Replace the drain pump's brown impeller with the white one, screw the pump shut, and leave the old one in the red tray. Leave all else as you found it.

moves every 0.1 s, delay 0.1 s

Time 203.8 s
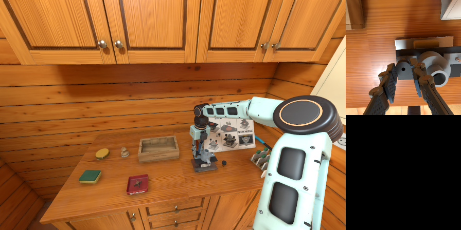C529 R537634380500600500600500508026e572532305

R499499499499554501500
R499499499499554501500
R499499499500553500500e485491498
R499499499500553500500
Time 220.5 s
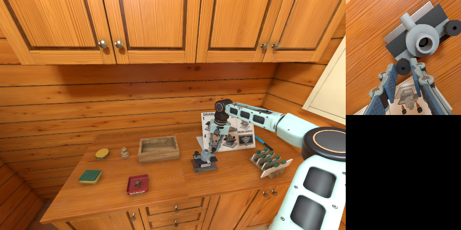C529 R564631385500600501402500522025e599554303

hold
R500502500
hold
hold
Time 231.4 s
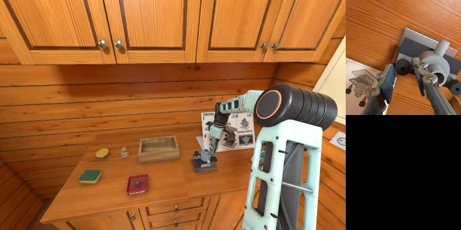C529 R564634385500600501433501425033e561526305

hold
hold
R500501500500478500500
R500501500500455500500
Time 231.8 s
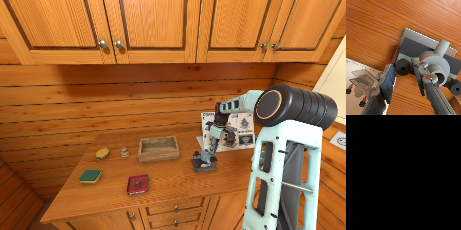C529 R564634385499600501451500413033e562527305

R501501499500446499500e515504498
R501501500500446499500
R500500500500447500500
R500500500500446500500
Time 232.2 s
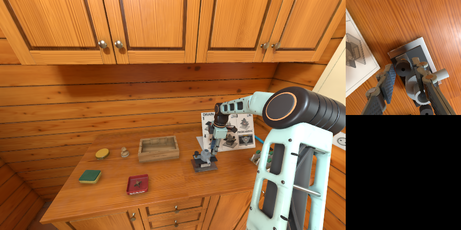C529 R564634385500600500519500402033e568528304

R500499500500446500500e516506498
R500500500500447499500
R501501500500447499500
R500500500500446500500e517509498
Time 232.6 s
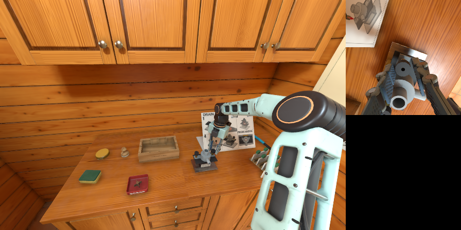C529 R564634385500600501589500455033e574531303

R500500500500446500500
R501500500500447500500
R500501499499447499500e517512500
R500501500500447499500
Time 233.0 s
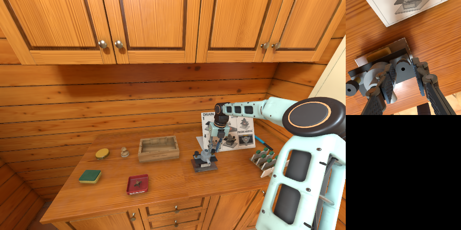C529 R564634385500600500595500532033e581535303

R500501500500447500500
R500501500500446500500
R500501500500447500500e516514501
R501501500500447499500
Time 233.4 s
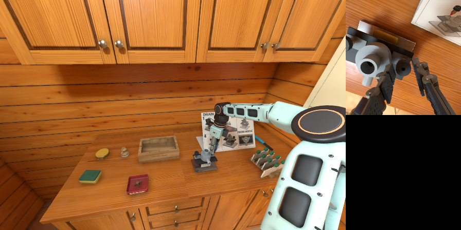C529 R564634385499600501543500590033e588540302

R501501500500447499500e515515501
R499501500500446500500
R499500500500446500500
R500500500500447499500e512515501
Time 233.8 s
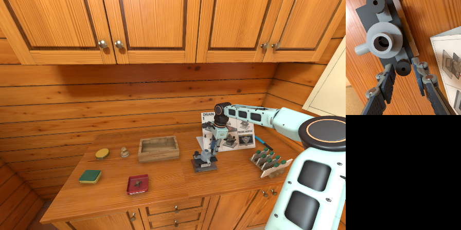C529 R565634385500600501465499593033e593547303

R499500500500446499500
R500501500500446500500
R501500500500447500500e510515501
R500500500500451500500
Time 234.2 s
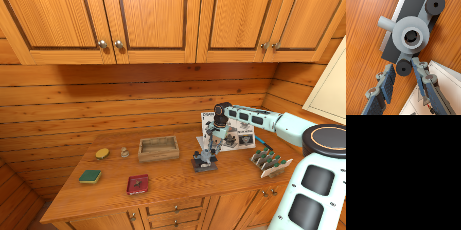C529 R565634385500600501412499548033e598553303

R500500500500469500500
R500500500500488500500
hold
R500501500500501500466
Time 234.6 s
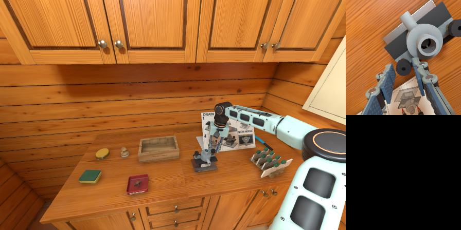C529 R565633385499600501402499522033e599555304

hold
hold
hold
hold
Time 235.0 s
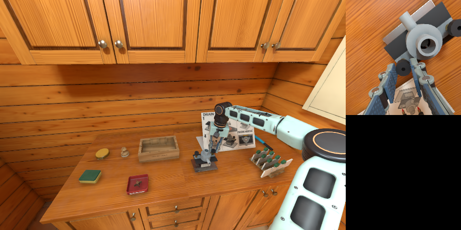C529 R565634385499600501403499522026e599555304

hold
R501501500500503499500
R501501500500522500500e497495500
R501501500500542500500
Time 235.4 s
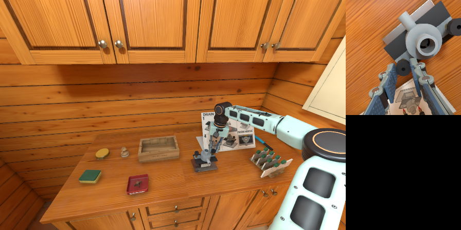C529 R565634385499600501410499543025e599554303

R500501500499552500500e491487500
R500501500499554500500
R500501500500554500500e489486499
R501501500500554500500
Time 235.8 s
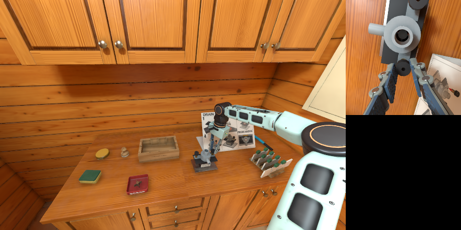C529 R565634385500600501468499595025e595548303

R501501500500554500500
R500501500500555500500e487486500
R500501500500554500500
R501500500500553500500
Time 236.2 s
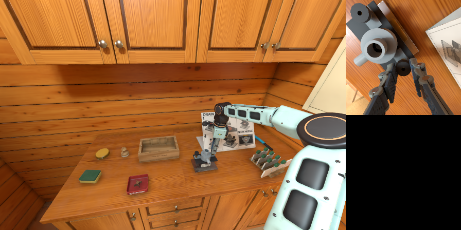C529 R564634385500600501537499593025e589542303

R501500500500554500500e486487501
R501500500500553500500
R500500500500554501500
R500500500500554501500
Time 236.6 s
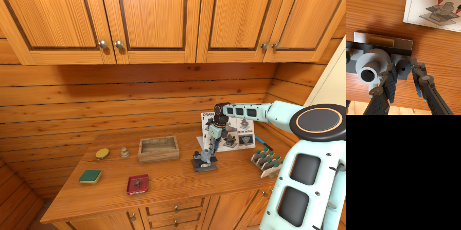C529 R565634385500600501596500528025e583536302

R500500500499554501500e485491502
R500500500499553501500
R501500500500553501500
R500500500500554499500e485492500
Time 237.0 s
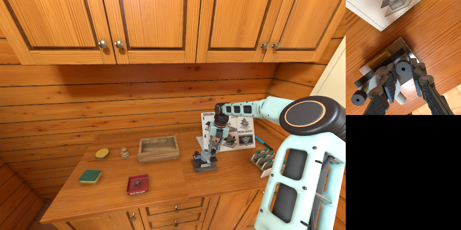C529 R564634385499600500592501460025e576532303

R500500500500554499500
R500500500500554500500
R500500500500554500500
R500500500500553500500e487494502
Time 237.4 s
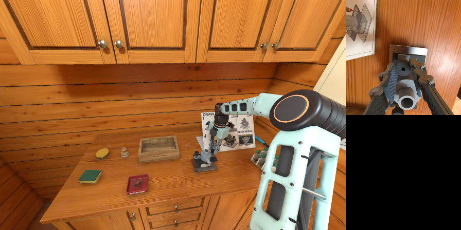C529 R564634385499600501534501406025e569529304

R500500500500553500500
R501500500500554500500
R500500500500554500500
R500499500500549500515e489498501
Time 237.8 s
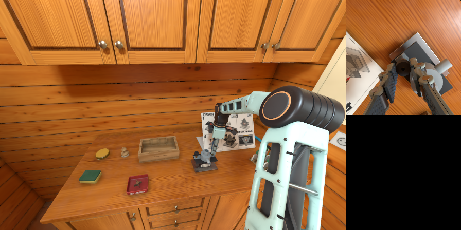C529 R564634385500600501456500410025e563527305

R500499500500530500507
R500499500500511500500
R499501500
hold
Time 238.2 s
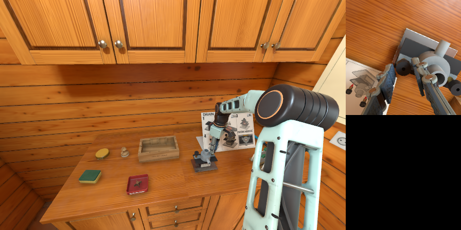C529 R564634385500600501433500426033e561526305

hold
R501501500500478500500
R501501500500455500500
R501501499500447499500
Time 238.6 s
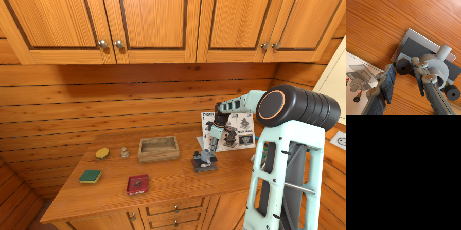C529 R565634385500600501470500405033e563527304

R500500500500446499500e515504498
R499500500500447500500
R501500501500447500500
R500500500500447500500
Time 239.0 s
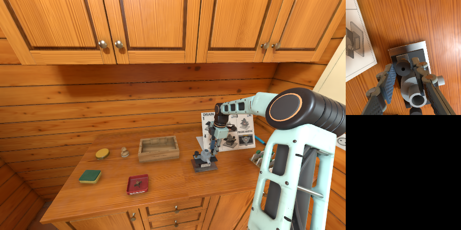C529 R564634385500600501548501412033e569529304

R500500500500447500500e516508499
R500501500500446499500
R501500500500446499500e517509499
R499500500500447500500
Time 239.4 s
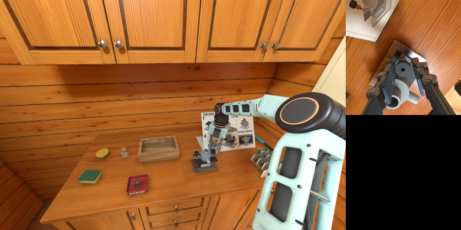C529 R564634385500600501593500464033e576532303

R500500500500447500500
R500501499499447499500e516511500
R500501500500447499500
R501501500500447500500
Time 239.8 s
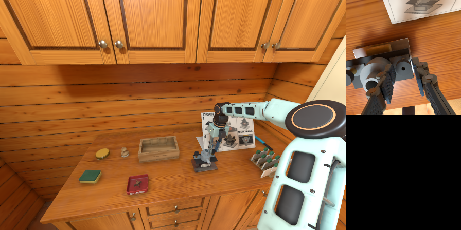C529 R565634385500600501586500551033e583537303

R500501500500446500500
R500501500500447499500e516515501
R500501500500446499500
R501501499500446500500
